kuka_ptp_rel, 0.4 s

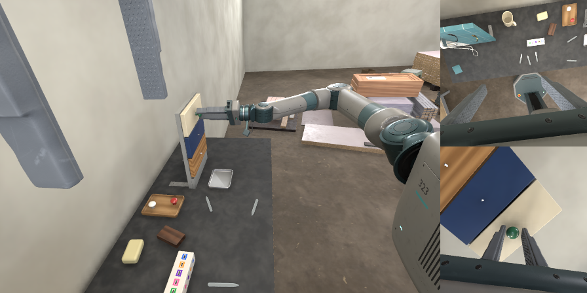R joints 61 85 -64 115 -6 -30 145, 706 -532 311, 100 -1 0, 1 61 79, 37. L joints 154 10 -141 47 -27 115 -158, 561 199 625, 0 0 -100, 0 -100 0, 128. Torso joints 610. Base. Camera 448 355 691, 18 -84 -51, -98 -16 -8

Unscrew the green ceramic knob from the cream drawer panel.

R: PTP_REL {A1 -0.15, A2 0.06, A3 0.03, A4 0.04, A5 -0.47, A6 -0.04, A7 0.43}
R: GRIP(0.0)
L: PTP_REL {A1 0.04, A2 0.05, A3 0.00, A4 0.08, A5 -0.01, A6 -0.03, A7 0.01}
